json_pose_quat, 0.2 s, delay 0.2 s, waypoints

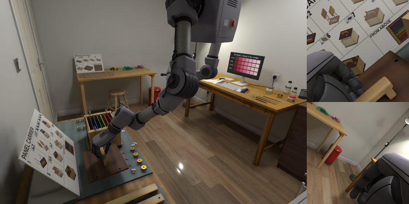R 463 -329 232, 17 -27 -95, 57 -76 32, 12, tips 15 34 124, 22 60 125, 5 61 126, -11 40 66, -27 38 60. L 211 549 118, 3 2 -100, -45 -89 -3, 12, tips 15 -31 124, 21 -58 126, 5 -57 125, -11 -55 122, -29 -52 109. Base. Camera -397 884 669, 60 -70 -39, -75 -66 2
{"right": {"position": [0.463, -0.329, 0.232], "rotation": [0.157, 0.936, 0.312, 0.041], "gripper": 0.012, "thumb": [0.015, 0.034, 0.124], "index": [0.022, 0.060, 0.125], "middle": [0.005, 0.061, 0.126], "ring": [-0.011, 0.040, 0.066], "little": [-0.027, 0.038, 0.060]}, "left": {"position": [0.211, 0.549, 0.118], "rotation": [0.013, -0.973, 0.230, -0.011], "gripper": 0.012, "thumb": [0.015, -0.031, 0.124], "index": [0.021, -0.058, 0.126], "middle": [0.005, -0.057, 0.125], "ring": [-0.011, -0.055, 0.122], "little": [-0.029, -0.052, 0.109]}, "base": [0.000, 0.000, 0.000]}

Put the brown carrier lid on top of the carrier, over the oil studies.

{"right": {"position": [0.463, -0.328, 0.231], "gripper": 0.013, "thumb": [0.015, 0.033, 0.124], "middle": [0.005, 0.060, 0.126]}, "left": {"position": [0.218, 0.541, 0.218], "rotation": [0.014, -0.973, 0.230, -0.009], "gripper": 0.000, "thumb": [0.019, -0.066, 0.108], "index": [0.019, -0.037, 0.116], "middle": [0.005, -0.049, 0.121], "ring": [-0.010, -0.048, 0.120], "little": [-0.030, -0.052, 0.109]}}
